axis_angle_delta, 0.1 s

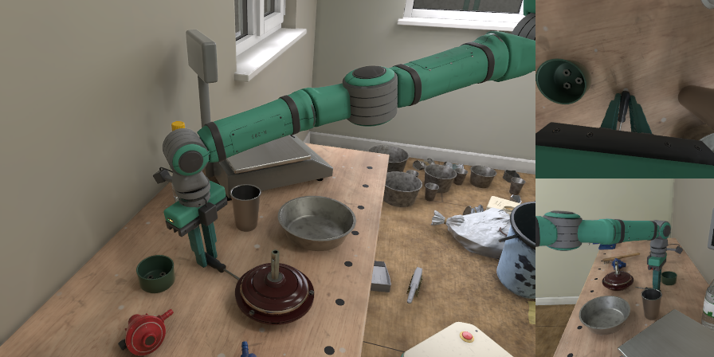R 242 764 15, 4 -10 -99, 34 -93 11, 20. Camera -455 1011 637, 75 -43 -50, -50 -87 1

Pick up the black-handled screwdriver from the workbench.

position: 0.0 0.1 0.0; rotation: 0.96 0.27 0.00 0.3; gripper: 1.7
